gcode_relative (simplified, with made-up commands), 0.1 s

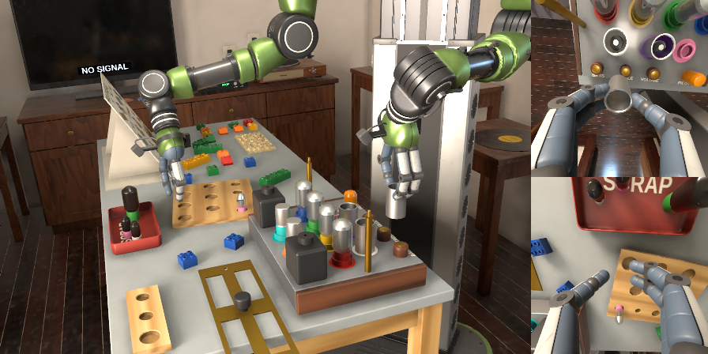R 400 -422 96, 0 0 -100, -55 -84 0, 28, tips 0 -23 146, 12 22 146, -12 22 146. L 329 73 163, 0 0 -100, -67 -74 0, 27, tips 0 23 145, 12 -21 146, -12 -22 145. Base. Camera 1225 349 570, -78 -50 -38, -52 85 -6

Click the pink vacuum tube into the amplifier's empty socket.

T1 G91 G1 X-17.7 Y14.6 Z-0.6 A-0.1 B-0.1 C3.8 S27.8
T2 G91 G1 X0.0 Y0.0 Z0.0 A0.0 B0.0 C0.0 S11.8
